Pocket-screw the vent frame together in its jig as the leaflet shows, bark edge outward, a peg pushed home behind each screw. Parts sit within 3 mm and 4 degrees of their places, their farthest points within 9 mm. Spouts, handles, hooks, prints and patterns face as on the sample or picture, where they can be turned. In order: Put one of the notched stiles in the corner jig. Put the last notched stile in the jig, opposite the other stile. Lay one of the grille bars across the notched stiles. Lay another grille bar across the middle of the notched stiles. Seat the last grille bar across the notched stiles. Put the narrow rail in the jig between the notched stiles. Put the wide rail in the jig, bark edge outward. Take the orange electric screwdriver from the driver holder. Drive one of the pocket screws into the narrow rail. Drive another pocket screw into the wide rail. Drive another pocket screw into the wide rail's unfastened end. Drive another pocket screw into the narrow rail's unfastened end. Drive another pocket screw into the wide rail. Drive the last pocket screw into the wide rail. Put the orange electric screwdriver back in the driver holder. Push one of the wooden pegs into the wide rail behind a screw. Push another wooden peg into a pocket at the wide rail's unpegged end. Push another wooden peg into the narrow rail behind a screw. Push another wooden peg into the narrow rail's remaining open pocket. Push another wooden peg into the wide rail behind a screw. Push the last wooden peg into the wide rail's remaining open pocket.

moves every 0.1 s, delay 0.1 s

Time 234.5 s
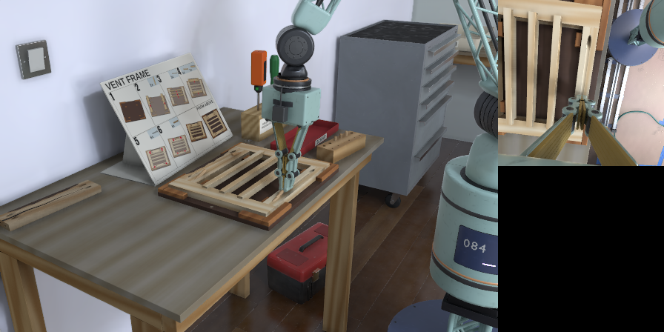C524 R523642549496600494584500445000e594461561

R495503493
R495503493
hold
R495504493
hold
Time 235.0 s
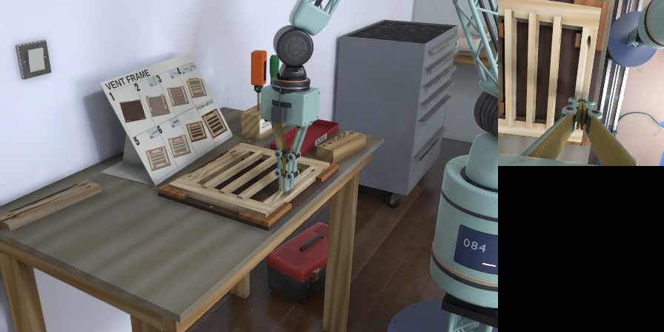C524 R523642549497600495584500445000e593461561

R495503494
R498501498
R501496502498500501511
R502485503498500501500
R503474505498499500526
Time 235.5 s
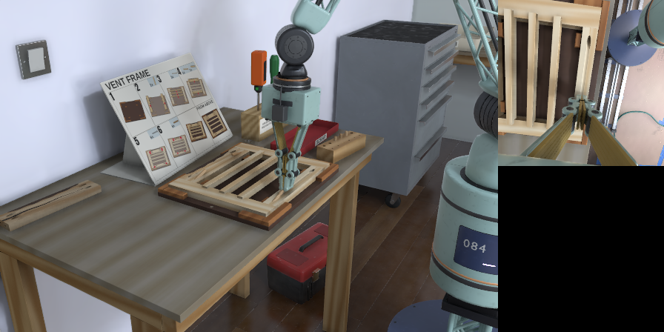C524 R524637549496600493584500445001e596459562

R510472518496499500500
R517476533493499500500
R522481539490499501500
R522486537490498501500
R520490535491498501500
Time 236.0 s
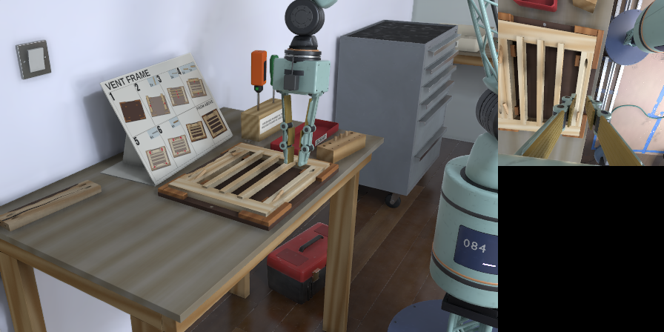C524 R532627565494598480585494448026e612453575

R518492534492499502500
R517493533492499503500
R517495532492498503500
R516498532492498502500
R516499532492498501500
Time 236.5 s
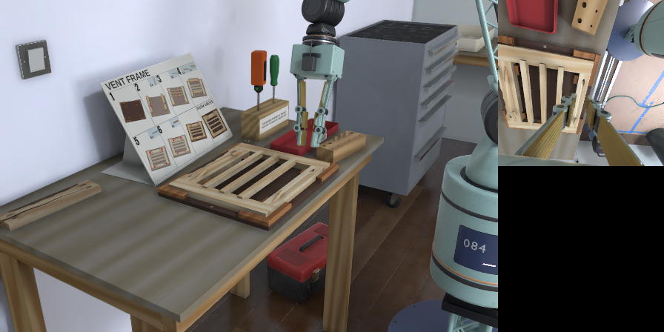C524 R542623582488592463587492451026e618451588

R516500532491498501500
R517502532491497502500
R517503532491497503500
R517503533491497503500
R516504535491496502500
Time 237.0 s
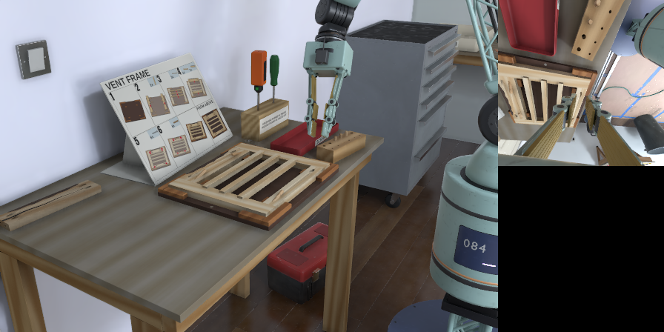C524 R550623600484583446590490457026e617455607

R515505536490496502500
R517505538489496503500
R519505540488496504500
R521504541488496505500
R524504541487496506500
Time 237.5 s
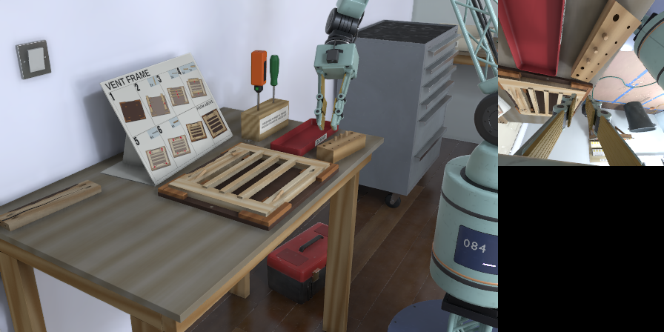C524 R561625623480565427594491466026e614466635

R527504541487497507500
R529505542487498508500
R530506540487498509500
R527510534489499508500
R520514523493499505500
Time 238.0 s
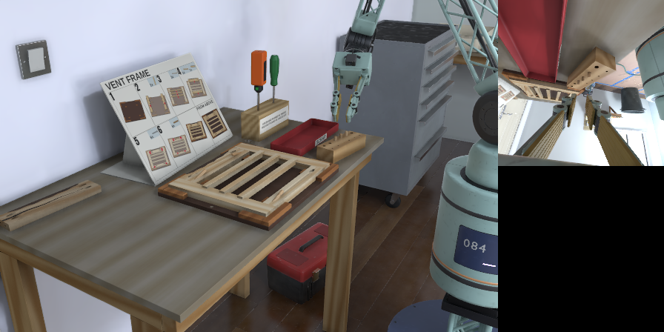C524 R575628642472545415595499469026e621483667

R511517510497499502500
R503517502
R500511499
R500505499
hold
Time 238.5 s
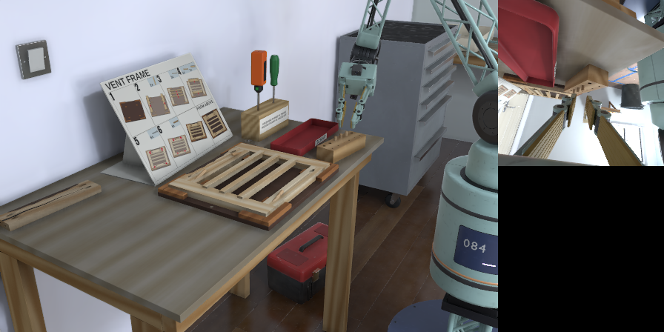C524 R577634645472542414595500469026e621490674

hold
hold
hold
hold
R500505500
R500510500
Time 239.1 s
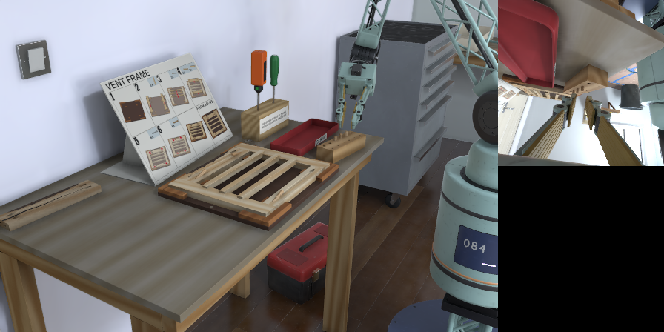C524 R578634645472543414595500469026e620490674

R500513501
R500511501
R500508500
R500504500
R500501500
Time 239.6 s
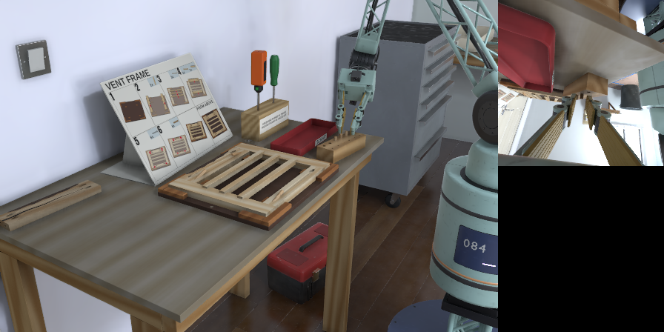C524 R578639645472542414595500469026e619494678

R500500500500500500474
hold
hold
hold
hold
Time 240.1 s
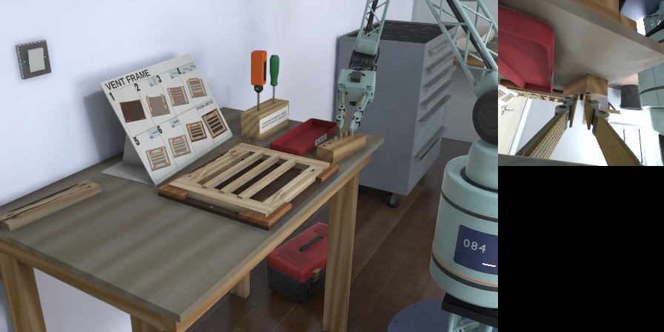C524 R578639645472542414595500469008e619494678

hold
hold
hold
R500487500
R500473500
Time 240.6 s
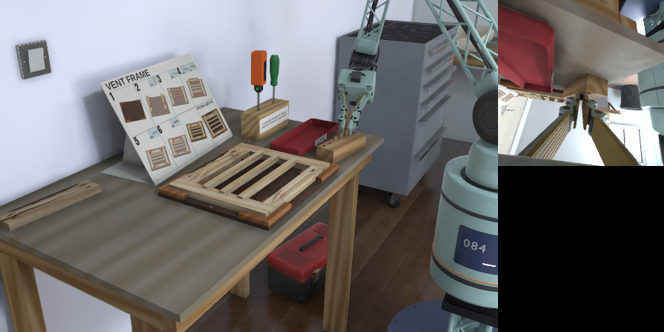C524 R577638645472542413595500469007e619493677

R498466497502500499500
R493467492503500497500
R484475478506499493500
R476485466510499490500
R473492459513500489500
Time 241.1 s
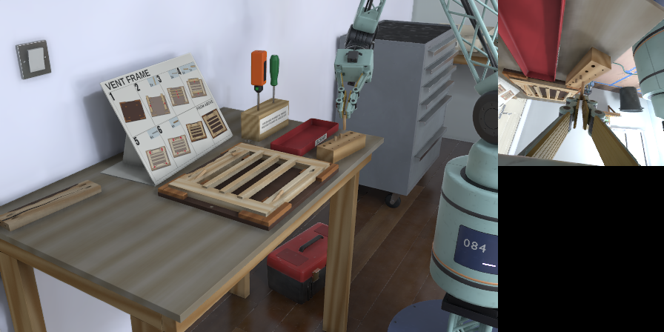C524 R571623636478554419595493470007e619475654

R475493459515501490500
R477494461515503492500
R480494462515504493500
R482494464514504495500
R483494465513504496500
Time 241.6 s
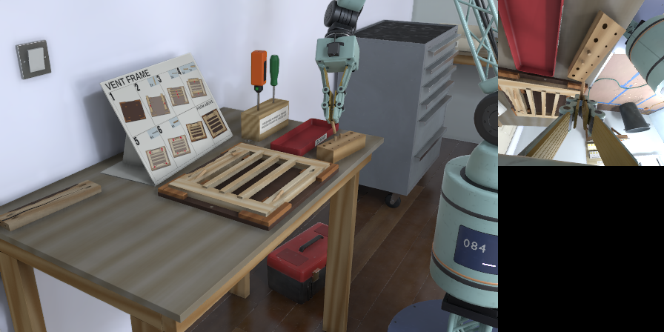C524 R559620615487577437592486464007e618459619

R484494466512504496500
R484495468511504496500
R484498470511503496500
R484499472510502496500
R484499472510502497500
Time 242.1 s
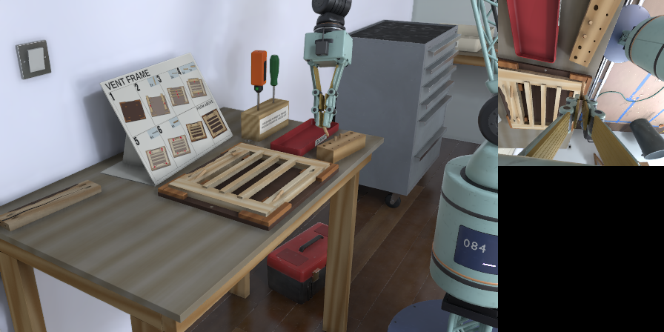C524 R550618598493590457589486456007e622452596

R484499472510501498500
R484499472510501498500
R485500472510502498500
R486503471510502497500
R486506470510501497500
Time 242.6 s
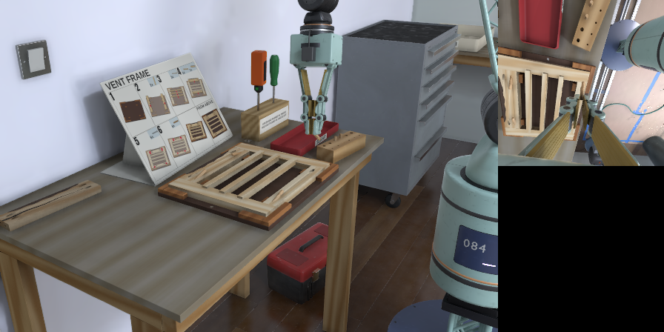C524 R542618582498597477587490451007e621450581

R485509470510501497500
R485512470510501497500
R485516470510501496500
R485520470510502496500
R484524472512502497500
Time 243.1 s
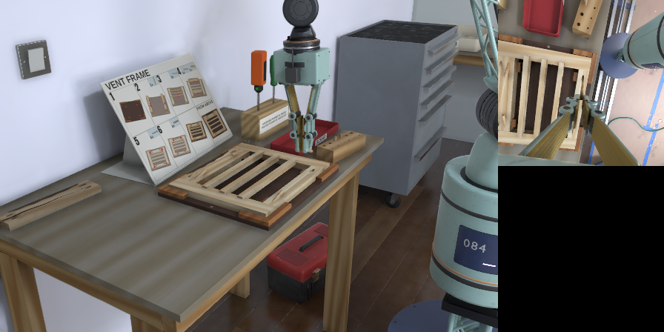C524 R534626566506600498585494448007e608454569

R485527474512502498500
R491525484509501500500
R498520496505500501500
R504513506
R506509510
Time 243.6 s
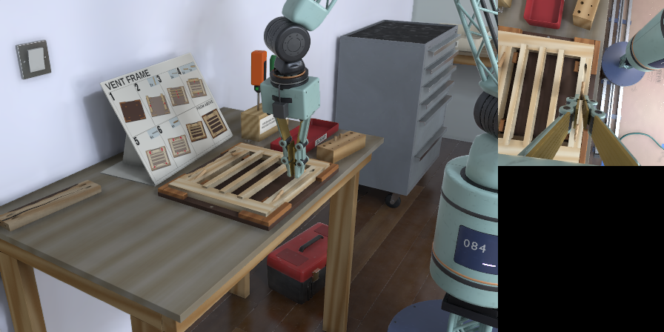C524 R530638559509599513584500446007e594461559

R506504508
R502502503
hold
hold
hold
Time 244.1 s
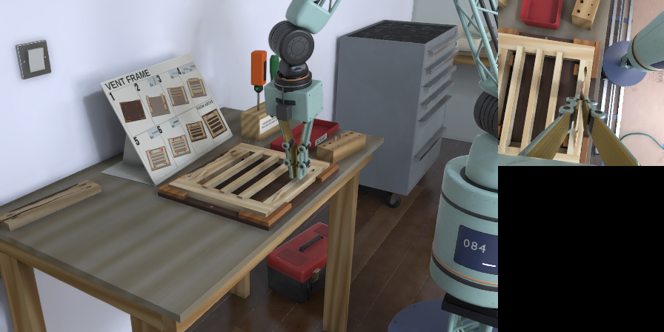C524 R531639562508599513584500446007e594461560

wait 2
R503501504
R507502509
R508503512
R508503512
R507503511499500501500
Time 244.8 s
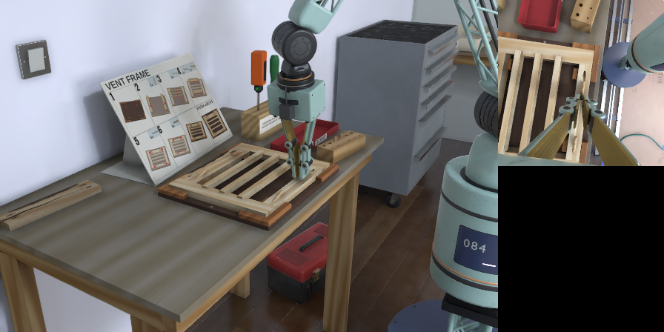C524 R534640565508599512584500446007e595460563

R506502510498500502500
R505502508497500502500
R505502507497500502500
R505503508497500501500
R506503508498500501500
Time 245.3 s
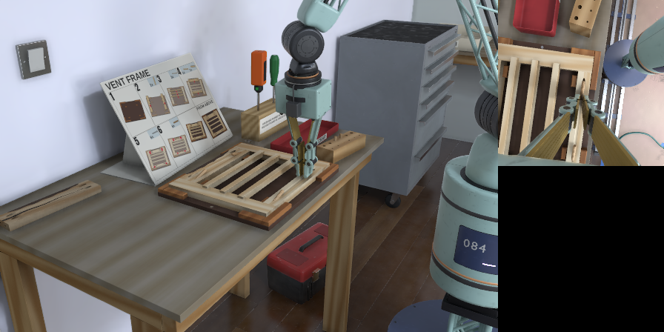C524 R537641570504600507584500446007e598458567

R505503507
R504502505
hold
hold
R502501502
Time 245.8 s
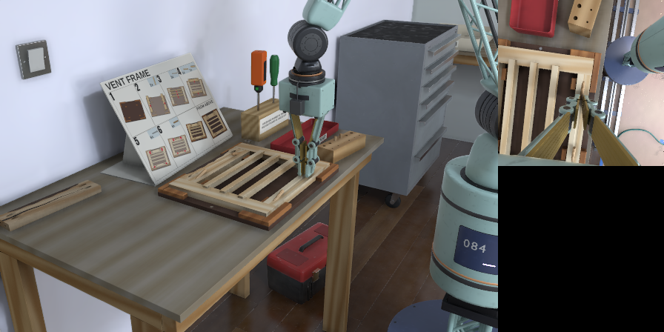C524 R538642571503600505584500446007e599458568

R501500500501500499510
R500500500
hold
hold
R500498499501500499507
R500486500
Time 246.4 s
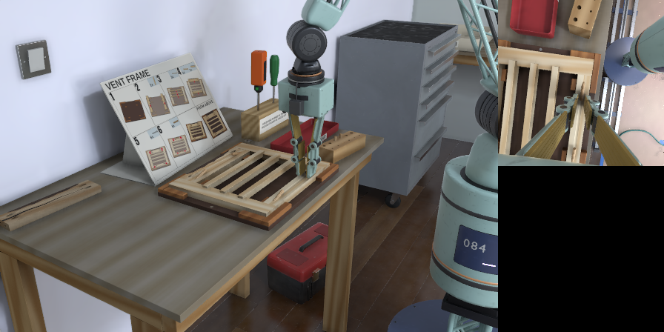C524 R538641571504600506584500446020e599458568

R501474502501500499500
R506466512505502495500
R510467523510503490500
R513473531514504488500
R515479535516504487500
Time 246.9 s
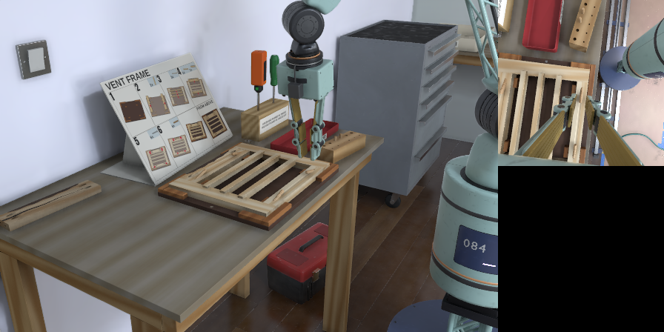C524 R542625580515597517582497443024e607454568

R515485536517505487500
R515489537517505487500
R516493538517504486500
R517496538517504486500
R518497538517504486500
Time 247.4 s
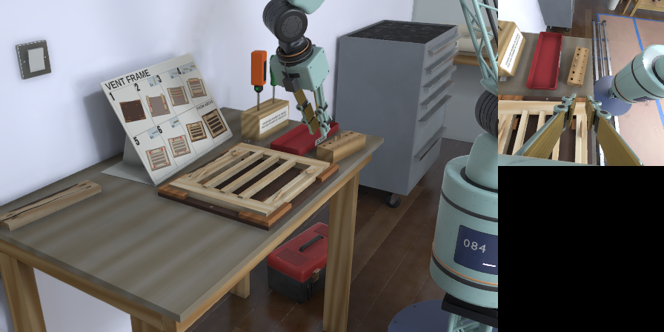C524 R549620598536586537577496436024e596459568

R518498538517503486500
R517500538517503486500
R517502537517503486500
R516508536517504486500
R514515533517504487500
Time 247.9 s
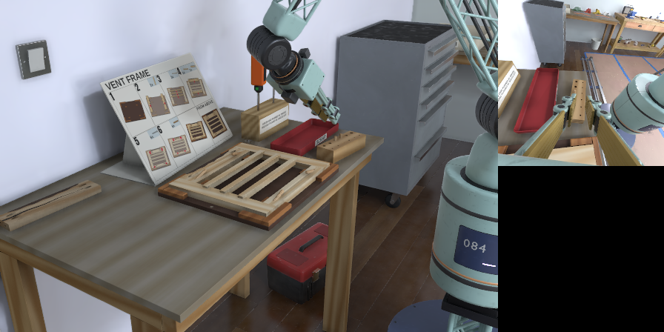C524 R559620618557562554571497429024e575471572

R511522527514503489500
R509526519511501491500
R505526510506500495500
R502522503
R502513500
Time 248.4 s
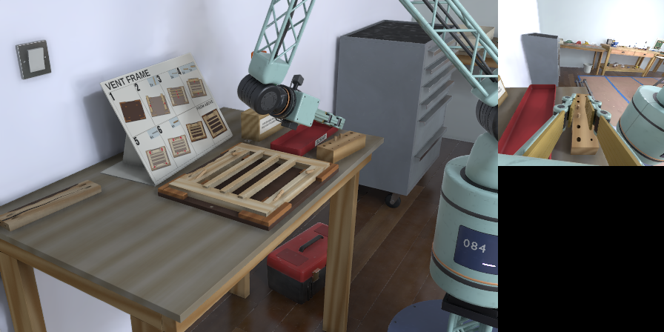C524 R564631628568542560566499425024e554489575

hold
R500501500
hold
hold
hold
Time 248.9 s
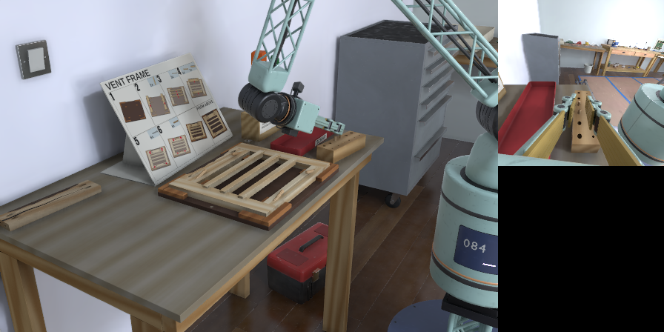C524 R564634628567542561567500426024e554489575

hold
R499505499
R499510499
R499512499
R500511500
R500507500
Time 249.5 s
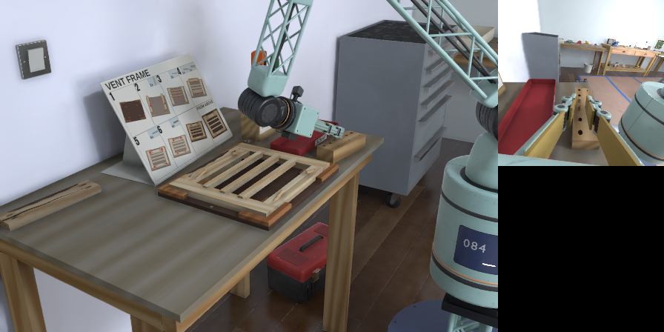C524 R564638628567542561567500426024e550493575

R500503500
R500501500
R500501500500500500475
R500500500
hold
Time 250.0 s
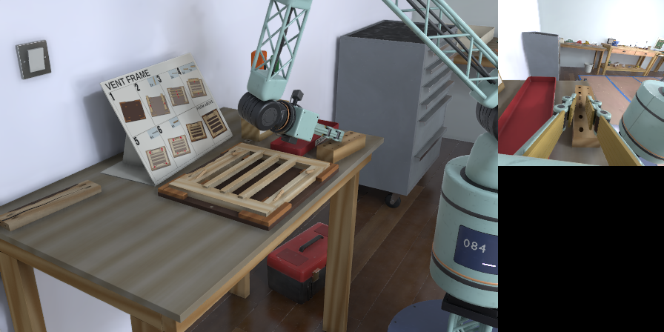C524 R564639628567542561567500426017e549494575

hold
hold
hold
hold
hold
R500487500
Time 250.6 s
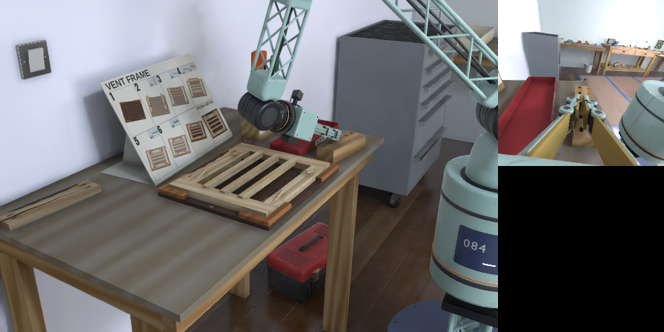C524 R563639628567542561567500426007e549493575

R500473500
R499464499499500501500
R494464498498500502500
R480468494494499505500
R466475489490497508500
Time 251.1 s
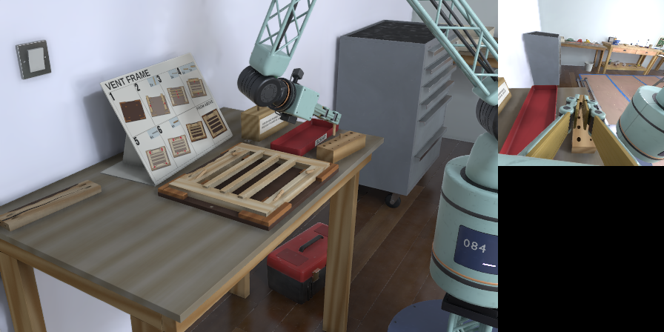C524 R557621626563551558568499427007e565479574

R459483486487496511500
R457490485487496512500
R456497485486496513500
R455503485485496513500
R455508485484496513500
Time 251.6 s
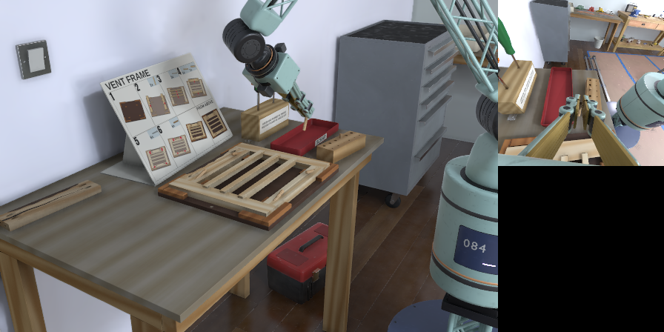C524 R534618618546576546574496432007e577470574

R454511485484497514500
R453511487485497514500
R452510487484497515500
R453510486484497515500
R454509487484497515500
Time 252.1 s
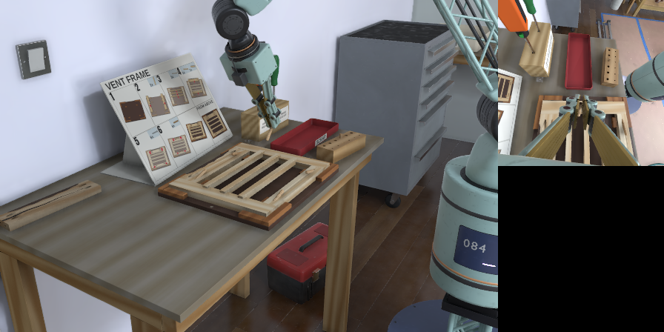C524 R511623611528592527577495437007e578470579

R454510485484496515500
R455511484484496515500
R456513482484496515500
R456515480483497514500
R457518480484497514500
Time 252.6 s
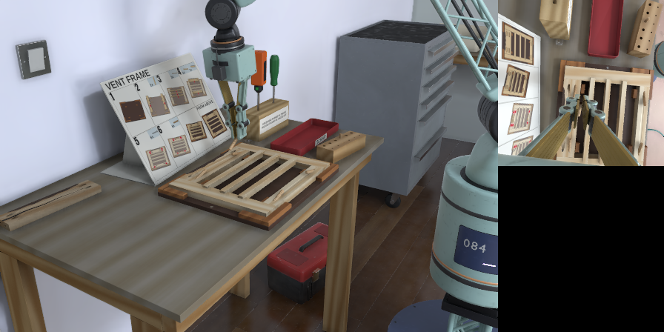C524 R487629602505600501582496443007e575472585

R460520481486498513500
R471519483490499510500
R482516487495500506500
R489512488498500504500
R492510489499500502500
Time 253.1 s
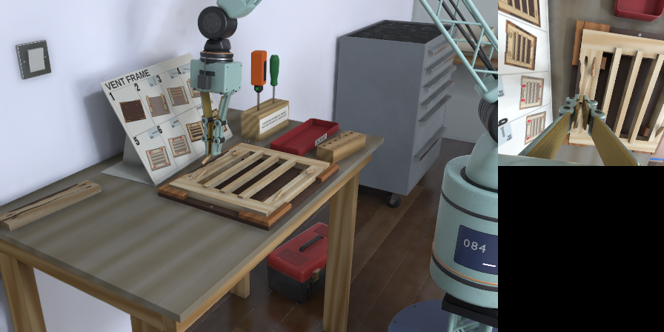C524 R473637593492599487584500446007e569477588

R496506493
R498503497
hold
hold
hold
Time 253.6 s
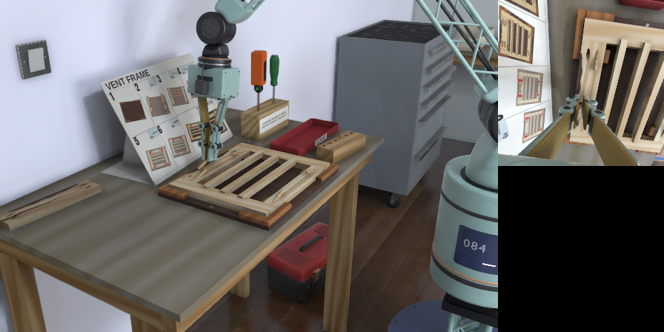C524 R472639591492599487584500446007e567478587

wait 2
R498501496
R495503492
R493504488
R493504487501500500500
R493504489502500499500
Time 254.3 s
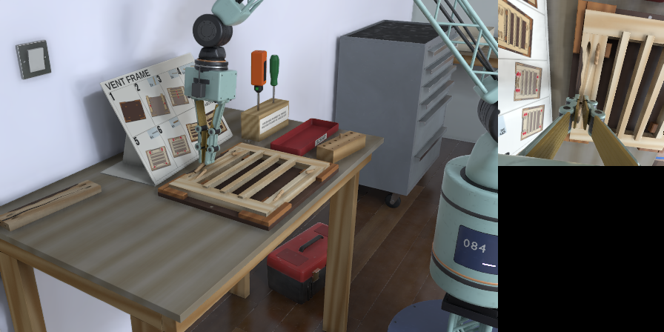C524 R469640587492599488584500446007e565480585

R494503491502500499500
R494502492502500498500
R495502493503500499500
R495503492503500499500
R495503492502500499500
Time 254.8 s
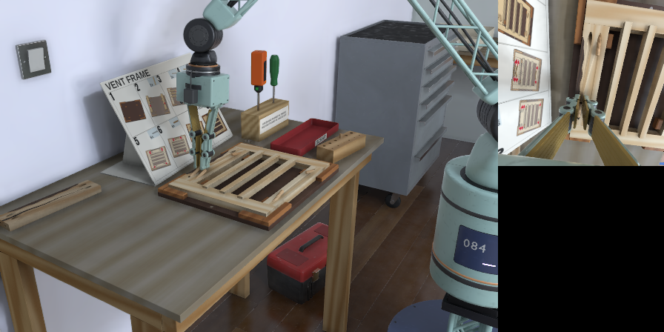C524 R467641583495600493584500446007e562482580

R495503493
R497503495500500500500
hold
hold
R499502499
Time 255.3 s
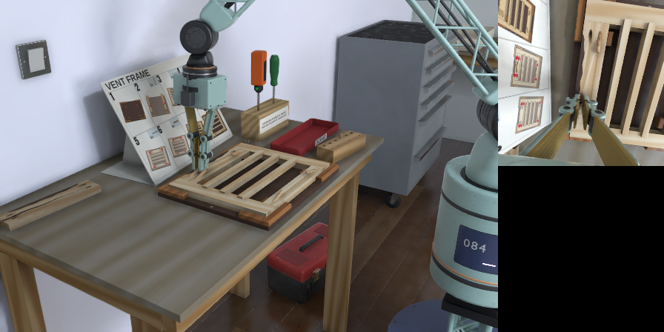C524 R466642582496600494584500446007e561483579

R500501500499500500510
R499501501499500500507
R499499501499500500512
R501488502
R505477503499499500512
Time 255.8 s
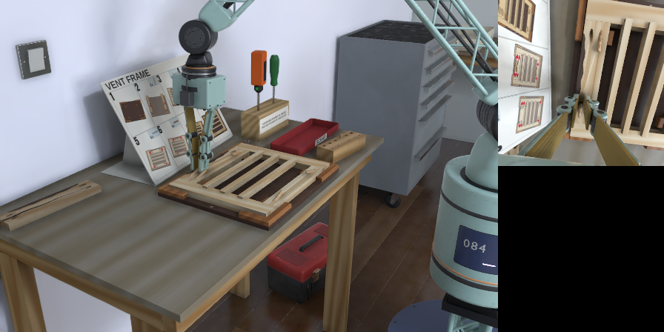C524 R466640582496600493584499446014e561482579

R519476512496498500500
R533484521492496499500
R543489525489495499500
R545492524488495500500
R547493524488495501500
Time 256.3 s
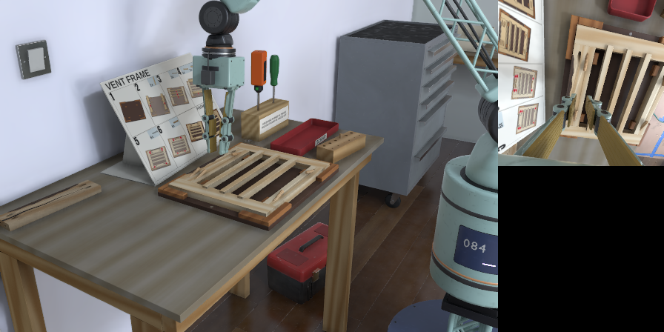C524 R483631592496598480588494452026e575473590

R548493523488495502500
R549492521487495504500
R549491520487495506500
R548492522487495506500
R547495523487495505500
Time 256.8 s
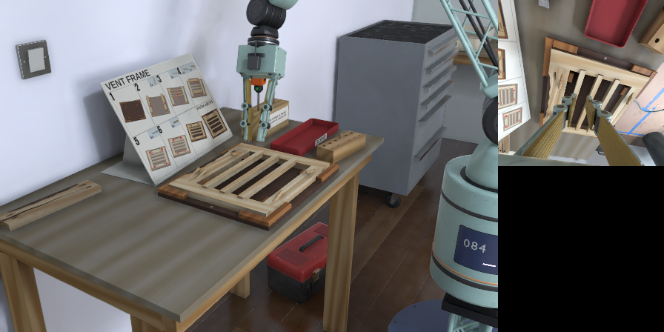C524 R509627603487590458592495461026e593465605

R546499526487493503500
R546502527487492502500
R545504529486491501500
R545504528486491500500
R545504529486491500500
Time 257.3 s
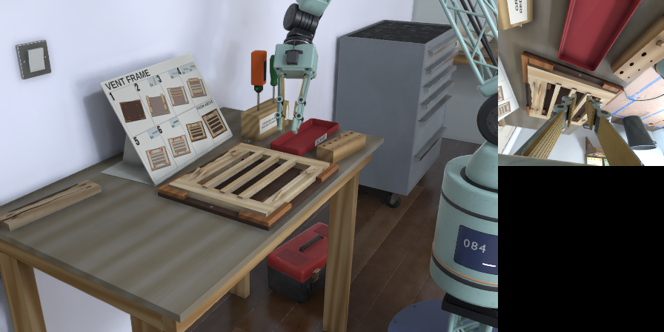C524 R533627618487576436597495475026e599469626

R546503528486491501500
R547502528486491502500
R547501526485492502500
R547500526485492502500
R545501525485493503500
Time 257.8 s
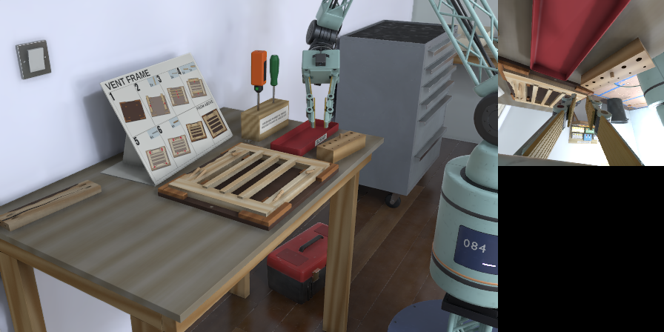C524 R558627632492556417599497489026e604480652

R539504521487494503500
R531509517489495502500
R518514509
R506517503
R500512499500498499500
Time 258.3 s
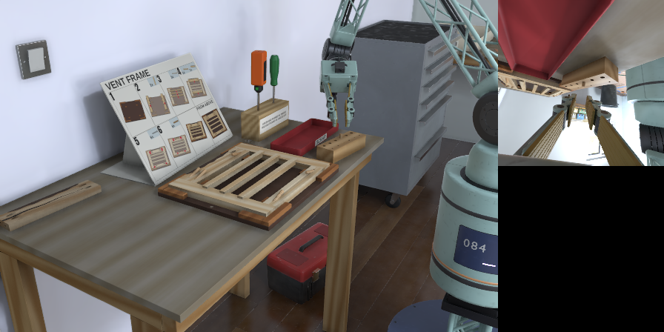C524 R572632639494542409600500494026e606492669

R500506500
hold
hold
hold
hold
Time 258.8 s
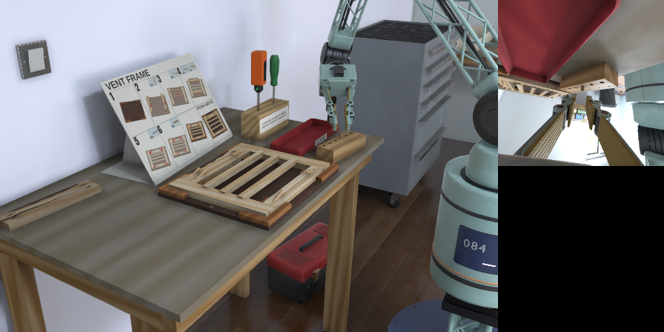C524 R571634639495542410600500495026e605493669

hold
R500505499
R499510498
R499513498
R500512499
R500508500
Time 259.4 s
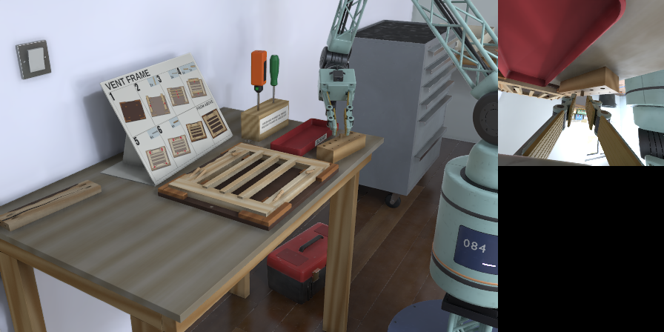C524 R571639639496542409600500495026e603497672

hold
hold
R500500500500500500474
hold
hold
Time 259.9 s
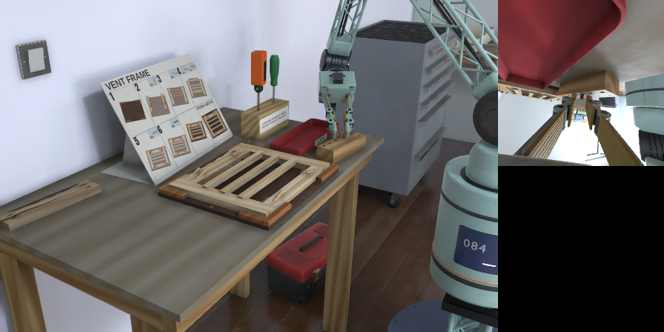C524 R571639639495542409600500495014e602497672

hold
hold
hold
hold
hold
R500488500
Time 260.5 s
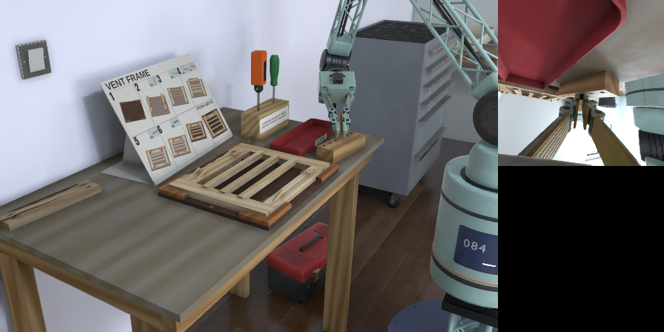C524 R571639639495542409600500495007e602497672

R500475500
R499467499501500500500
R494467497502501499500
R480476490507501497500
R466487483512502495500
